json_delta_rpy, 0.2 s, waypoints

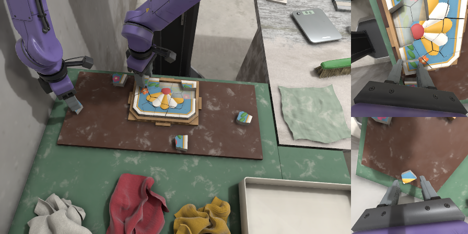R 482 -280 73, 0 0 -100, 81 59 0, 54. L 373 -70 60, 0 0 -100, 93 -37 -1, 39. Camera 859 32 704, -48 1 -88, -6 100 5

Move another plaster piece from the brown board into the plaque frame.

{"right": {"position": {"x": -0.5, "y": 0.1, "z": 0.1}}, "left": {"position": {"x": -0.1, "y": 0.0, "z": -2.0}, "grip": 0.32}}
